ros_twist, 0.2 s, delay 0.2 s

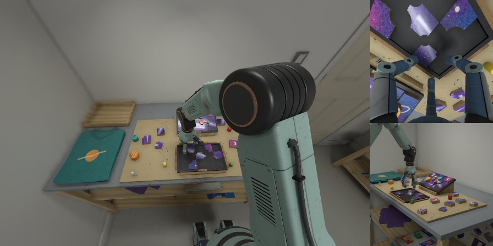R 438 169 64, -1 -1 -100, -21 98 -1, 61, tips 0 -39 147, 34 19 147, -33 19 147. Base. Camera 52 205 678, 68 -4 -74, -6 -100 0

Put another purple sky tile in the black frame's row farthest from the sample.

twist: {linear: {x: 0.085, y: 0.253, z: 0.001}, angular: {x: 0.00, y: -0.02, z: -1.35}}
gripper: {position: 0.061}
thumb: {thumb_x: 0.000, thumb_y: 0.000, thumb_z: 0.000}
index: {index_x: 0.000, index_y: 0.000, index_z: 0.000}
middle: {middle_x: 0.000, middle_y: 0.000, middle_z: 0.000}
cmd_vel: {linear: {x: 0.000, y: 0.000}, angular: {z: 0.00}}
